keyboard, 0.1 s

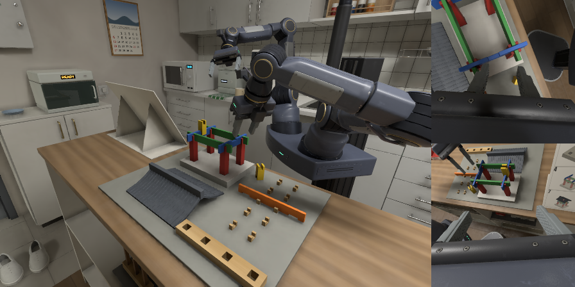R 34 67 975, -17 65 -74, -91 19 38, 110. L 88 215 617, -15 89 42, 93 -2 37, 46. Base. Camera 1269, 0 38 92, 100 -1 0

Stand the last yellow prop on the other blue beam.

L> d14 f11 s10 i1 e3 j1
